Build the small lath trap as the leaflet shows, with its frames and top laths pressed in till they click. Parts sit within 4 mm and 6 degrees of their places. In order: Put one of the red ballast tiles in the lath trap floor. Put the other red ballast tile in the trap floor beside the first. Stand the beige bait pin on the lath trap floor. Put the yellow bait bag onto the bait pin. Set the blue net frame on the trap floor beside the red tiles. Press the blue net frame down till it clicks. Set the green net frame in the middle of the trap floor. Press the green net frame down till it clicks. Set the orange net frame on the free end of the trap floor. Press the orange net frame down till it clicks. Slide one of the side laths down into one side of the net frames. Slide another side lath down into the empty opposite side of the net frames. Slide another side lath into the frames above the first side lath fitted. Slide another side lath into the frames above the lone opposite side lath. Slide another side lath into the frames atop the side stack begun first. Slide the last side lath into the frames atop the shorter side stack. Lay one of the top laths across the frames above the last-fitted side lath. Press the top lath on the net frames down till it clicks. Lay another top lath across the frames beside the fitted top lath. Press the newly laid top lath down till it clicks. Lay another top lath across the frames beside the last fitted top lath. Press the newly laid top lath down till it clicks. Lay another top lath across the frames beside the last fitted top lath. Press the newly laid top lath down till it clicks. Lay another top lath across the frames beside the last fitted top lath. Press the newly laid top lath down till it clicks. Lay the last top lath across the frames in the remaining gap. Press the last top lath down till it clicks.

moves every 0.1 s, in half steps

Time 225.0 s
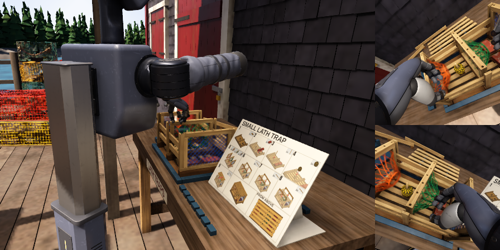C515 R491575550490597523595502532018t515530625i524563625m507563625r490540566l478539560e545509504 L468564594504600493407501462024t514473624i524434625m506434625r490460566l479461559e363513587

R592480494492478496500 L456516577497480502500
R595478492492478496500 L453532580497480502500
R595476492492478496500e557472407 L452538578497480502500
R593476493491478495500e549470406 L452540578496480501500
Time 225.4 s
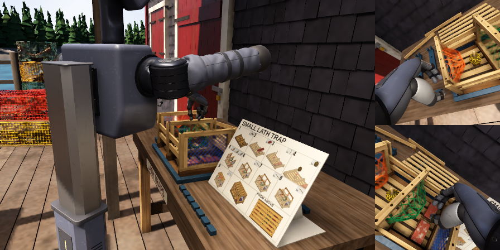C515 R512570548490598515588502547018t515530625i524563625m507563625r490540566l478539560e559504485 L458570611504599490414498449025t514473624i524434625m506434625r490460566l479461559e357515584

R593478493492478493500e540478408 L452540578496480501500
R593478493492478493500 L453540577497480502500
R591478493492480493500 L457536572497482502500
R575482495494482495500 L467528556498486501500
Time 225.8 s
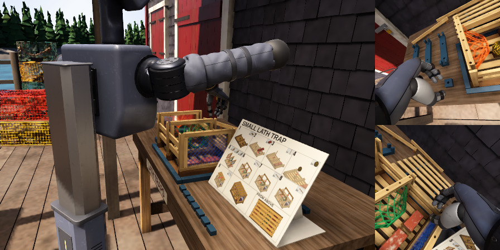C515 R532565546492599508579501561018t515530625i524563625m507563625r490540566l478539560e567500465 L448579628504599487423495437025t514473624i524434625m506434625r490460566l479461559e356517583

R556486497496486495500 L478520537500490500500
R529492498 L488510517500494500500e500496503
hold
R499500498
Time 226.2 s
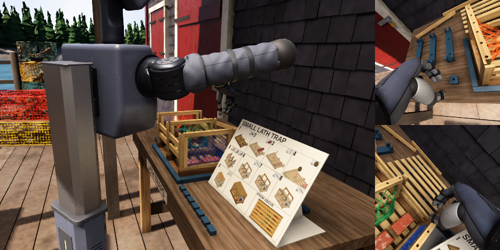C515 R540563546494600505575501566018t515530625i524563625m507563625r490540566l478539560e568500459 L445581633505599487426495433025t514473624i524434625m506434625r490460566l479461559e356517583

hold
hold
R500500500
B499500503
B497500512
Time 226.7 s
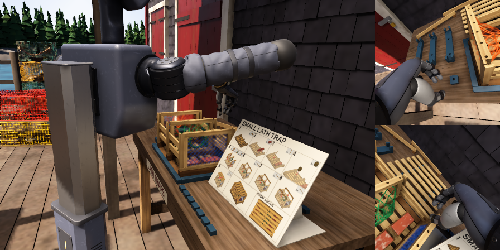C515 R540563546494600505575501566018t515530625i524563625m507563625r490540566l478539560e568500459 L444581633505599487426495433025t514473624i524434625m506434625r490460566l479461559e356517583

B493500526
R496498501 L496498501 B489500540
L493498500 B485499552
L492498498 B483499561
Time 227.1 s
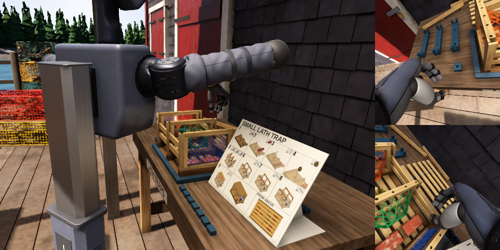C515 R528564553493600505568501574018t515530625i524563625m507563625r490540566l478539560e565500471 L424581630506599488434494425025t514473624i524434625m506434625r490460566l479461559e341517570

R494498499 B481499568
B480499572
B479498575
B479498575
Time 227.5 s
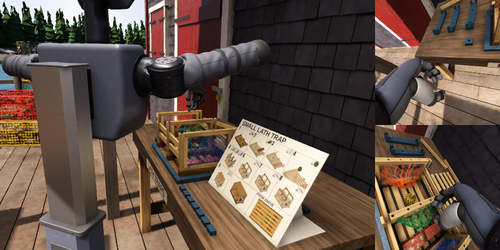C515 R502563564493600503550501586018t515530625i524563625m507563625r490540566l478539560e556500492 L383581616509599489451495413025t514473624i524434625m506434625r490460566l479461559e316517540

L499500498 B480498572
B482499566
B484499558
B486499548
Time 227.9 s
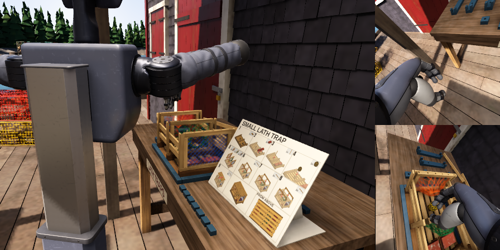C515 R475563569492600502532501595018t515530625i524563625m507563625r490540566l478539560e543500509 L349581595511599491470495405025t514473624i524434625m506434625r490460566l479461559e298517508

B489499537
R504500500 L504500502 B493499524
B497500511
R506502504 L504500504 B503500501
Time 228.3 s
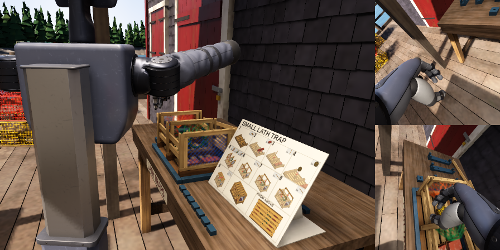C515 R465563569492600501524501597018t515530625i524563625m507563625r490540566l478539560e538500515 L337581585511599492478495403025t514473624i524434625m506434625r490460566l479461559e293517494

B511500498
L504500506 B521500499
B531500500
B539500499
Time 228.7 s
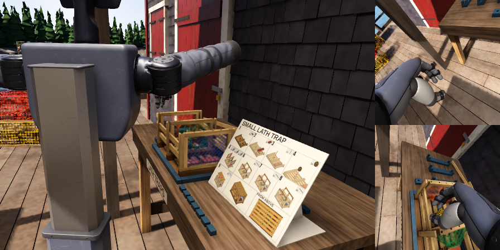C515 R467563577492600502524500597018t515530625i524563625m507563625r490540566l478539560e539500523 L338581594511599493477495403025t514473624i524434625m506434625r490460566l479461559e294517503

B546500499
B553500499
B558500499
B562500499
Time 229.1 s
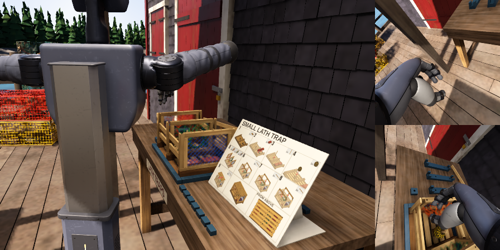C515 R468563600492600501525501597018t515530625i524563625m507563625r490540566l478539560e540500545 L340581617511599492477495403025t514473624i524434625m506434625r490460566l479461559e295517526

L500502502 B565499499
B567499499
R500500500 B567500500
B565500501
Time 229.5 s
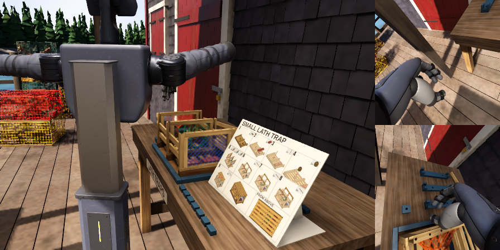C515 R471563629492600501525501597018t515530625i524563625m507563625r490540566l478539560e542500574 L342581647511599492477495403025t514473624i524434625m506434625r490460566l479461559e297517556

B562500499
B559500499
B554500499
B547500499
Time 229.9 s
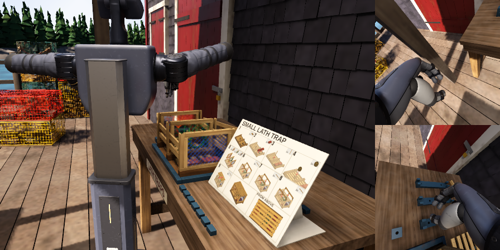C515 R472563656492600501525501597018t515530625i524563625m507563625r490540566l478539560e544500600 L344581674511599492476495403025t514473624i524434625m506434625r490460566l479461559e299517583

B539500499
B531500499
B523500499
B514500500
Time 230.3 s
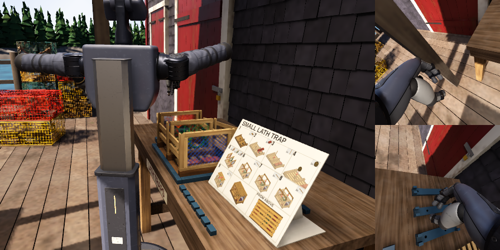C515 R474564670492600501525501597018t515530625i524563625m507563625r490540566l478539560e545500614 L346582689511599492476494403025t514473624i524434625m506434625r490460566l479461559e300517597

B505500499
B500500494
B499500486
B500500478
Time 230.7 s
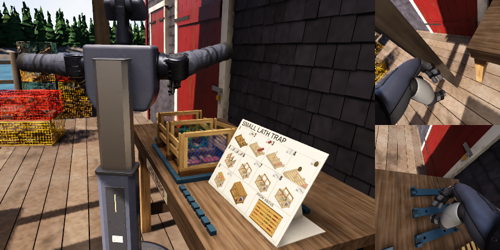C515 R476563670492600501527501596018t515530625i524563625m507563625r490540566l478539560e547500613 L348581690511599492475495403025t514473624i524434625m506434625r490460566l479461559e301517601

B501500470
L505502506 B502500462
R504502501 B502500455
B502500448
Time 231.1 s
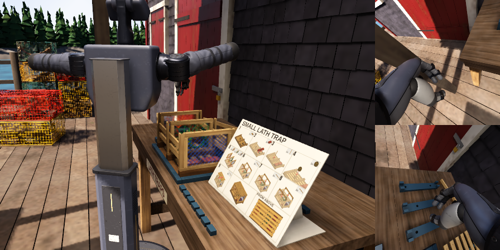C515 R490563665492600502538501593018t515530625i524563625m507563625r490540566l478539560e554500601 L365582700510599490464495407025t514473624i524434625m506434625r490460566l479461559e309517616

B502500442
L501498498 B502500437
B502500432
L503500501 B502499428
